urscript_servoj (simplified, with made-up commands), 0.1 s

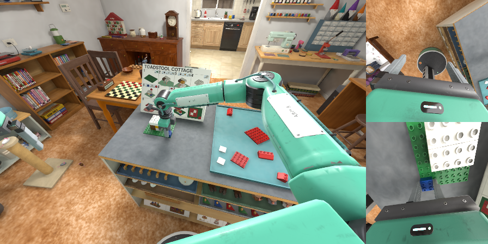R joints 93 18 -108 84 -85 74 0, 630 -44 27, 0 0 -100, 90 -43 0, 31. L joints 111 77 -88 124 107 -106 73, 417 380 264, -1 0 -100, 39 -92 0, 110. Torso joints 625. Base. Camera 135 -16 561, 71 -16 -68, -22 -98 0
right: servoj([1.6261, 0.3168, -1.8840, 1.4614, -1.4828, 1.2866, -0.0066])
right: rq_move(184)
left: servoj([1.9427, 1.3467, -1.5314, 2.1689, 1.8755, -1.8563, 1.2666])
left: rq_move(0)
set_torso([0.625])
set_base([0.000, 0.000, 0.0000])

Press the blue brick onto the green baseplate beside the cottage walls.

right: servoj([1.6281, 0.3115, -1.8862, 1.4588, -1.4816, 1.2949, -0.0042])
right: rq_move(156)
left: servoj([1.9451, 1.3479, -1.5298, 2.1714, 1.8776, -1.8579, 1.2685])
set_base([0.000, 0.000, -0.0004])
